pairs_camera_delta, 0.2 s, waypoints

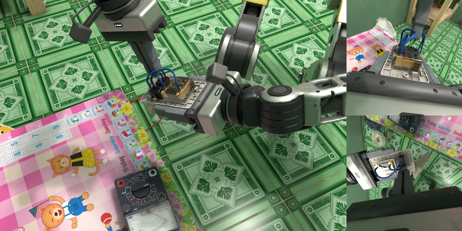R -37 -89 620, 37 69 63, -79 -14 60, 3. L -1 -37 635, -79 -14 60, 50 -71 49, 70. Camera 1022, 0 -55 -83

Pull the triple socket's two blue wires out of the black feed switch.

R: position x=-1 y=-1 z=+0 rotation rx=+0.2 ry=+0.0 rz=+0.0 grip=-3 | L: position x=+0 y=+0 z=+0 rotation rx=-0.1 ry=+0.0 rz=+0.0 grip=-10
